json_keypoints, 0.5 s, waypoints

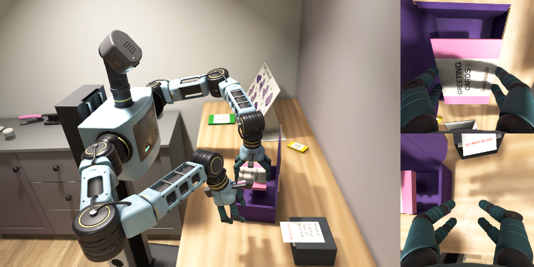R 447 -198 976, 31 17 -94, 3 -99 -17, 40, tips 19 -28 131, 19 28 131, -19 28 131, -19 -28 131. L 486 3 965, 0 9 -100, -100 2 0, 94, tips 18 54 131, 19 -56 132, -19 -56 132, -19 54 132. Base. Camera 526 -848 1643, -21 84 -51, 98 19 -9
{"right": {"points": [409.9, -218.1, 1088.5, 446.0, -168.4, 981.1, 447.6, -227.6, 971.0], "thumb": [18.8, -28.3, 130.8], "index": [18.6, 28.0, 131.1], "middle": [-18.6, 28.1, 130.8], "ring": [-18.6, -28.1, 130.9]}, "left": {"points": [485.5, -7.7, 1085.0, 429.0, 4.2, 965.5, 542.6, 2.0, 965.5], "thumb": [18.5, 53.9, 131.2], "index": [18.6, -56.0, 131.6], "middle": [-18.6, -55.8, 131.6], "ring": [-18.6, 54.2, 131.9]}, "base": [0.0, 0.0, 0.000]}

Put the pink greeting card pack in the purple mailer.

{"right": {"points": [409.7, -218.0, 1088.5, 445.9, -168.2, 981.1, 447.5, -227.8, 971.1], "thumb": [18.8, -28.2, 130.9], "index": [18.6, 28.9, 130.3], "middle": [-18.6, 28.9, 131.0], "ring": [-18.6, -28.2, 130.8]}, "left": {"points": [496.6, -10.2, 1009.6, 447.6, 2.0, 890.1, 546.3, -0.8, 890.1], "thumb": [18.5, 39.1, 132.3], "index": [18.6, -32.7, 133.1], "middle": [-18.6, -32.3, 133.5], "ring": [-18.6, 34.2, 133.7]}}
